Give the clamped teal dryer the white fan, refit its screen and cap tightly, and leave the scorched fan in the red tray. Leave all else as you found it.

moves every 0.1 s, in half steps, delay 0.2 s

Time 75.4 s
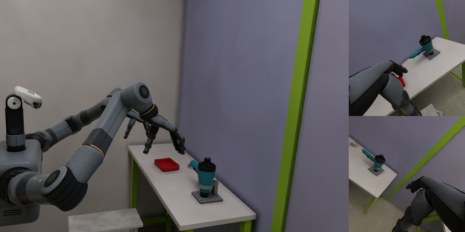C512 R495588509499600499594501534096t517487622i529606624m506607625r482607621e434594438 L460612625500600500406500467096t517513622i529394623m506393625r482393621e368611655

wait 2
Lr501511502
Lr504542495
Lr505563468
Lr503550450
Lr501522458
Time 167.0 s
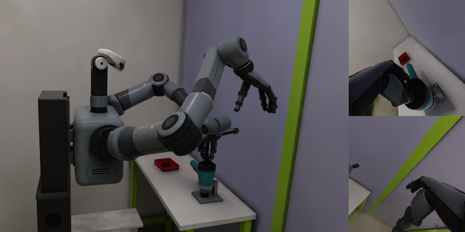C512 R569548513499600499595501530096t517487622i529606623m506607625r482607621e506554445 L546627601500600500542500409025t517474624i525433625m506433625r487460567e484545620

L500500500500526500500t505464484i498520493m500518493r500500497
L499498503500550500500i498521493r500500497e481478516
L501500502499578498500r500500497
L501500502499598498500r500500497
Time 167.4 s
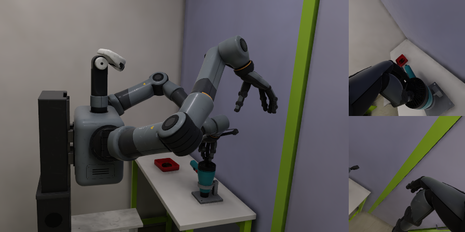C512 R570548513499600499595501530096t517487622i529606623m506607625r482607621e506554445 L546627600500600500529500404022t517471623i525433624m506433624r487460562e484544621

L501500502500604500500e448478559
L501500502502606499500r500499497
L501500502502606499500
L501500502500606500500e431504572
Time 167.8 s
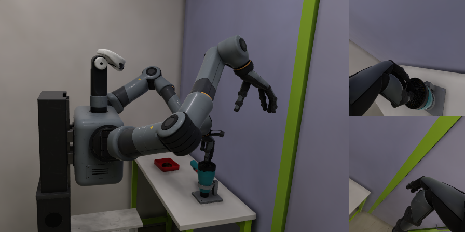C512 R569548513499600499595501530096t517487622i529606623m506607625r482607621e506554445 L546627600500600500459500409022t516472623i525434624m506434624r487460559e475539630

L501500504500606500500r500499499
L501502504500606500500e433516560
L501502504500606500500
L501502504500598500500e459500522
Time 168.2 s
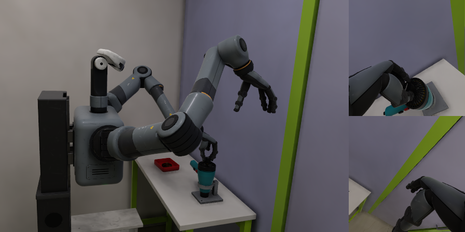C512 R569548513499600499595501530096t517487622i529606623m506607625r482607621e507554445 L545627600499600500406499465022t517472623i525434624m506434624r487458557e461539645

L501502504500578500500e480484499
L503502503500560500500
L503502503500552500500
L503502503500552500500e504524516
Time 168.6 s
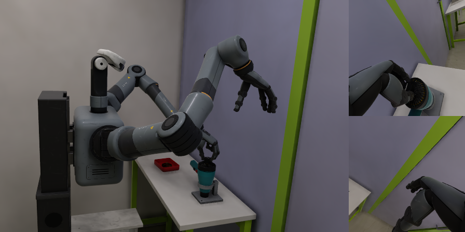C512 R569548513499600499595501530096t517487622i529606623m506607625r482607621e507554445 L545627600500600500405500530022t517472623i525434624m506434624r487458557e452539650

L503504503500556500500e504562537
L501504504499558503500e507580540
L501504504499560503500e514580531
L501504504501570502500e529582519
